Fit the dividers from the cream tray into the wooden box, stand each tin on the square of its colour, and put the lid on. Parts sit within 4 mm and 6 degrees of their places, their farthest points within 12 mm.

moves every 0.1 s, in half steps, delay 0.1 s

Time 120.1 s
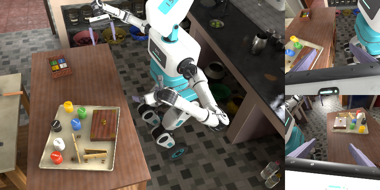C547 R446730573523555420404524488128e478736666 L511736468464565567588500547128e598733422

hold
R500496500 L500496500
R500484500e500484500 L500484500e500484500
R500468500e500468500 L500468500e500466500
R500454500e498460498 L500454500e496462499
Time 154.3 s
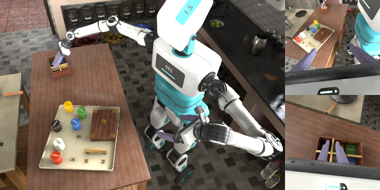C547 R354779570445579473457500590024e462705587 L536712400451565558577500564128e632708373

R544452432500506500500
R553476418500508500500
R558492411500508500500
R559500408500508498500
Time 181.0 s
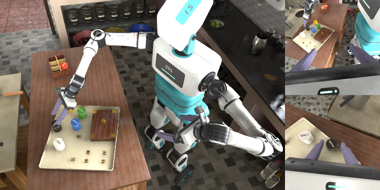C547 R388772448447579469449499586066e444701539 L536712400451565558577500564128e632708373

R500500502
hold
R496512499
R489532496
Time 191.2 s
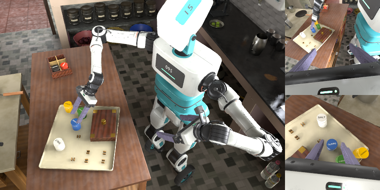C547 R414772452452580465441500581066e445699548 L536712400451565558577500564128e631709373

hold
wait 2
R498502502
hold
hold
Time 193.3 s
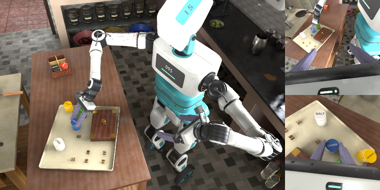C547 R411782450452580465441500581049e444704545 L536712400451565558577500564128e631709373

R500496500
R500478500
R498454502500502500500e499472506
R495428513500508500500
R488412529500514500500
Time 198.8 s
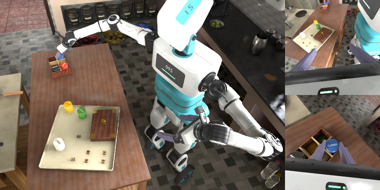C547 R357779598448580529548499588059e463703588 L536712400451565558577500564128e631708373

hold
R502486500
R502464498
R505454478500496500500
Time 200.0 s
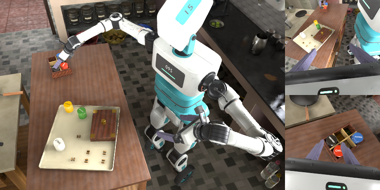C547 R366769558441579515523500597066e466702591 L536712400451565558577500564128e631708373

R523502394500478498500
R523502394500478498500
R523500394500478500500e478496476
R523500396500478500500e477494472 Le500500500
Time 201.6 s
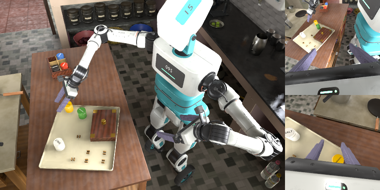C547 R387769464444579475459500591066e445703552 L536712400451565558577500564128e631708373

R527500395498478502500
R525500396498478500500
R525500396498478500500e496498429
R527502395500478500500 Le500502500
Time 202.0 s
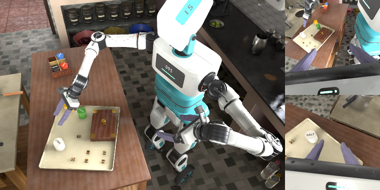C547 R393769440449578465444500583066e444704536 L536712400451565558577500564128e631709373

R526502398500480500500
R521508411498484500500
R512516436498490500500
R505512460
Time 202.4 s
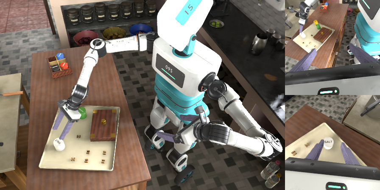C547 R398771421453578459435500576066e445705521 L536712400451565558577500564128e631709373

R503506485
hold
hold
R500500500
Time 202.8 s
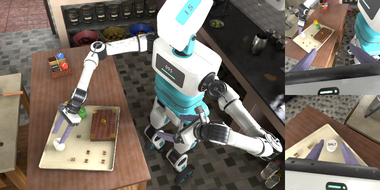C547 R398772419453578459434500576066e446706519 L536712400451565558577500564128e631709373

R500504498
R495522495
R488540491
R488544491
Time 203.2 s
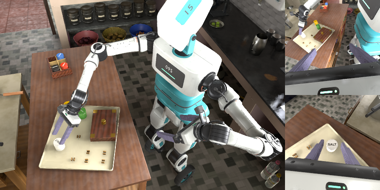C547 R397775418453578459434500576066e446707518 L536712400451565558577500564128e631709373

R490536492
R495520495
hold
hold
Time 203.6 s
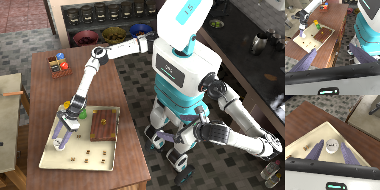C547 R395782417453578459435500576066e448711514 L536712400451565558577500564128e631709373

R500500500500500500478
hold
hold
hold
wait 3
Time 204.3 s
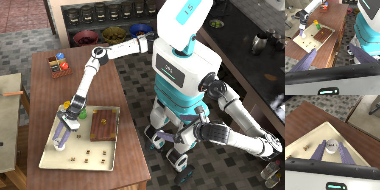C547 R395782417453578459435500576049e448711514 L536712400451565558577500564128e631709373

hold
R500496500
R500480500
R498456502
R498430509500506500500
R497414521500514500500
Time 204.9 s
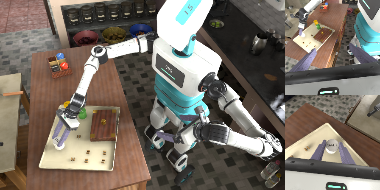C547 R395775417453578459435500576049e447707516 L536712400451565558577500564128e631709373

R490416545500520500500
R483432570500522500500
R478460591500524500500
R478482601502524500500
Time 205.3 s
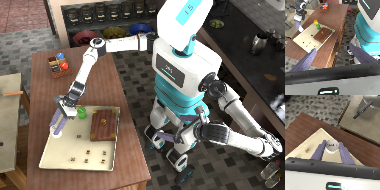C547 R393760426448578466445500584049e445701523 L536712400451565558577500564128e631709373

R477496606502524500500e495488569
R477498606500526500500e499488568
R477500606500526500500
R477502608502524500500
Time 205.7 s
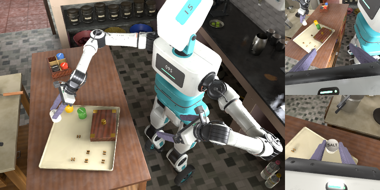C547 R388757453442578477464500593049e444698543 L536712400451565558577500564128e631709373

R479500605502524500500
R479500605500526500500
R479500605500526500500
R479500607500524500500
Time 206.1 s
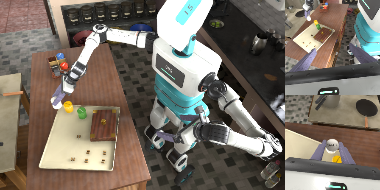C547 R383757476438578489483500599049e447699557 L536712400451565558577500564128e631709373

R479500607500524500500e519494557
R479500605502524500500
R479500605502526500500
R479500607500526500500
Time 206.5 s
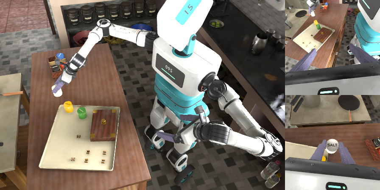C547 R378757500438578501501500600049e451698569 L536712400451565558577500564128e631708373

R479500607500524500500
R481500607502524500500
R481500605502526500500
R481498605500526500500
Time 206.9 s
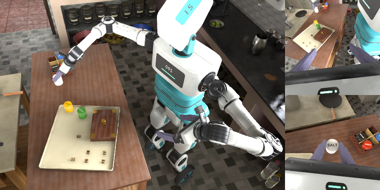C547 R374757521439578511518500598049e455699577 L536712400451565558577500564128e631708373

R481498605500524500500
R481500607500524500500
R481500607500524500500
R481500605500524502500
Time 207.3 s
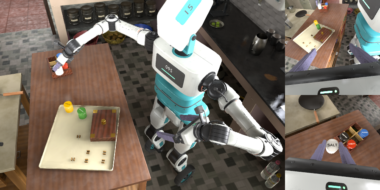C547 R370757548443579524539500592049e461700586 L536712400451565558577500564128e631708373

R481498605502524502500
R481500605502526500500
R482508603500524500500
R485514598500522502500
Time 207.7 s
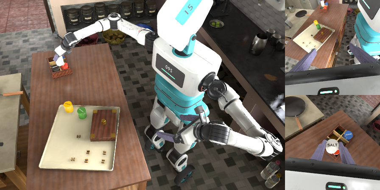C547 R365758571449579534556500583049e464701588 L536712400451565558577500564128e631708373

R488520574500514502500
R492524545500506500500
R496518519
hold
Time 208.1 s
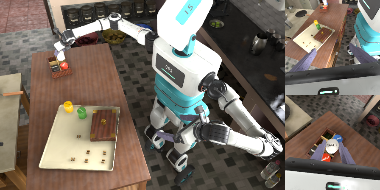C547 R363763586452579539563500578049e464701589 L536712400451565558577500564128e631708373

hold
hold
hold
R500508498
R500516498502500500500
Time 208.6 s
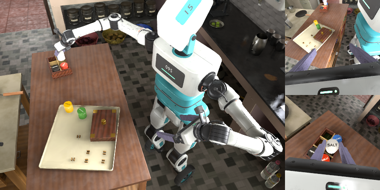C547 R363763586452578539563500578049e464701589 L536712400451565558577500564128e631708373

R500526500
R500532500
R502534500
R502534498e495500497
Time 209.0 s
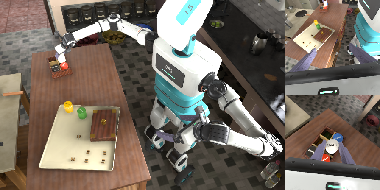C547 R363769585452578540563499578049e463702588 L536712400451565558577500564128e631708373

R500538498e492498494
R500538498
R500528500
R500518502
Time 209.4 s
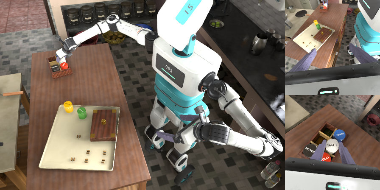C547 R363778585452578540563499578049e462703586 L536712400451565558577500564128e632708373

hold
R502504500
hold
hold
R500504500500500498517
